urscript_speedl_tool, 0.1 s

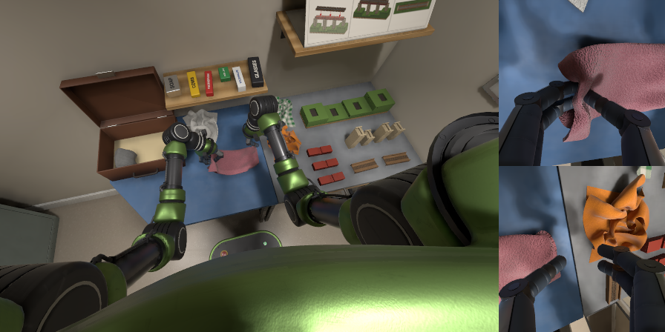R 59 778 464, 34 94 7, 92 -35 19, 40, tips 0 -29 146, 12 28 147, -12 28 147. L -159 817 396, 10 99 1, 99 -10 9, 3, tips 0 10 142, 12 -10 144, -12 -11 145. Base. Camera 869, 0 91 41, 100 0 0

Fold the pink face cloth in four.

speedl(in_tool([0.000, 0.000, 0.000, 0.00, 0.00, 0.00]), a=5) # right
rq_move(175) # right
set_thumb([0.000, 0.000, 0.000]) # right
set_index([0.000, 0.000, 0.000]) # right
set_middle([0.000, 0.000, 0.000]) # right
speedl(in_tool([-0.002, -0.002, -0.090, -0.05, 0.00, -0.06]), a=5) # left
rq_move(255) # left
set_thumb([0.000, 0.000, 0.000]) # left
set_index([0.000, 0.000, 0.000]) # left
set_middle([0.000, 0.000, 0.000]) # left
set_base([0.000, 0.000, 0.00])
